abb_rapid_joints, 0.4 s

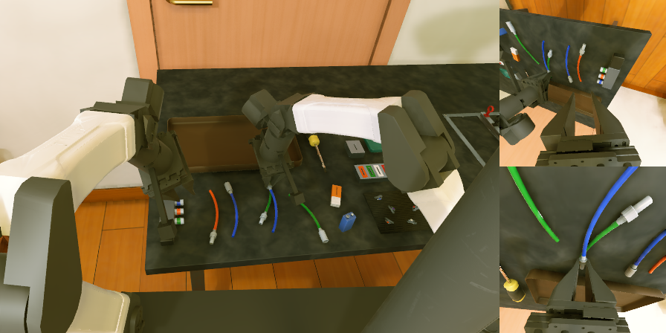R joints 40 52 66 45 98 24, 453 21 18, 32 8 -94, -25 97 0, 12. L joints 8 -19 131 40 78 28, 313 210 148, 43 -26 -86, -21 90 -38, 29. Camera -144 144 701, 69 -8 -72, -5 -100 6
T_ROB_R: MoveAbsJ [40.0,51.5,66.2,44.6,98.3,24.1], vmax, fine, tool0;
T_ROB_R: g_MoveTo 12.4;
T_ROB_L: MoveAbsJ [7.8,-18.9,130.6,39.9,78.3,28.1], vmax, fine, tool0;
T_ROB_L: g_MoveTo 29.0;

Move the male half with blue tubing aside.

T_ROB_R: MoveAbsJ [40.0,50.1,67.6,45.8,98.3,25.0], vmax, fine, tool0;
T_ROB_R: g_MoveTo 7.4;
